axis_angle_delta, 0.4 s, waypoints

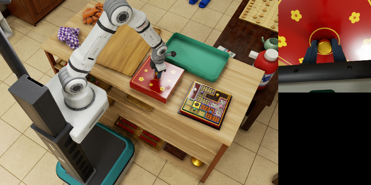R 456 -250 85, 0 0 -100, -60 -80 0, 29. Base. Camera -400 -681 1314, 46 31 -83, 53 -85 -2

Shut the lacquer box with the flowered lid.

position: -0.1 -5.1 5.9; rotation: -0.51 -0.86 -0.01 0.1; gripper: 0.0
base: 0.0 0.0 0.0
